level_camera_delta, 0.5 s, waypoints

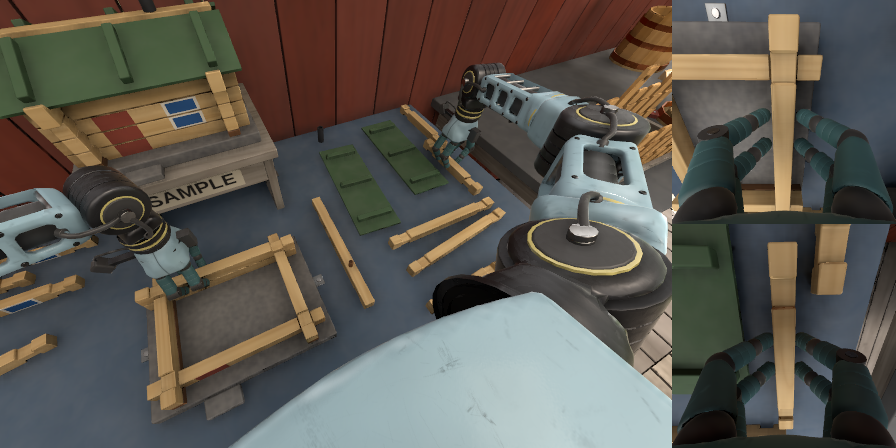R 326 512 598, 1 100 1, 91 -1 42, 19, tips 19 -17 131, 19 18 130, -19 18 130, -19 -17 131. L -273 465 210, 1 100 0, -42 0 91, 26, tips 18 20 130, 19 -22 131, -19 -22 131, -19 20 130. Base. Camera 1337, 0 82 58, 100 0 0

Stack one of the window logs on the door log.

R496475496500499500482t500526485i500460473m500460474r500539473 L495478497500500500509t500505501i500496500m500496500r500506501
